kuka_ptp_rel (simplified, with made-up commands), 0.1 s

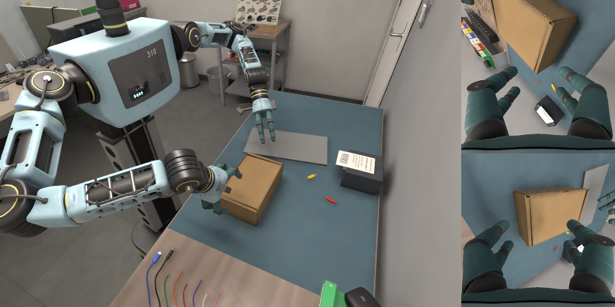R joints 58 52 -65 108 92 -69 -46, 456 -96 942, 2 54 -84, -8 84 54, 84, tips 19 -50 131, 19 50 131, -19 50 131, -19 -50 131. L joints 4 78 -27 132 64 -32 -13, 440 180 932, 52 -55 -66, -25 64 -73, 60, tips 19 38 131, 19 -38 131, -19 -38 131, -19 38 131. Torso joints 713. Base. Camera 727 -430 1467, -44 60 -67, 83 55 -6

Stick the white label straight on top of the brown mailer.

R: PTP_REL {A1 0.77, A2 -0.30, A3 -0.44, A4 -0.42, A5 -0.03, A6 -0.49, A7 0.35}
L: PTP_REL {A1 -1.73, A2 -2.20, A3 1.76, A4 -0.18, A5 -6.08, A6 -0.98, A7 6.07}
L: GRIP(59.2)
